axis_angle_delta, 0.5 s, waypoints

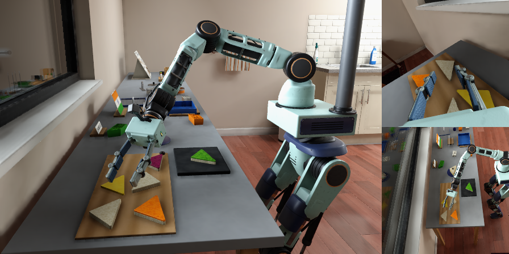R 668 363 917, 42 73 -55, 87 -49 1, 59. Base. Camera 617 1177 1270, -15 -95 -27, -99 15 0

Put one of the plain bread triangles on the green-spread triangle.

position: 0.7 1.1 -1.3; gripper: 5.4
